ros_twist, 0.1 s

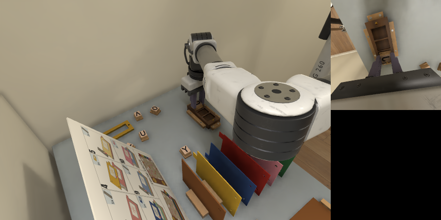R 449 -356 844, 1 -1 -100, 100 -2 1, 26. Base. Camera 812 63 1350, -34 -63 -70, -83 55 -8

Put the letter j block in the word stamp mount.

twist: {linear: {x: -0.001, y: 0.000, z: 0.049}, angular: {x: 0.00, y: 0.00, z: 0.00}}
gripper: {position: 0.000}
cmd_vel: {linear: {x: 0.000, y: 0.000}, angular: {z: 0.00}}
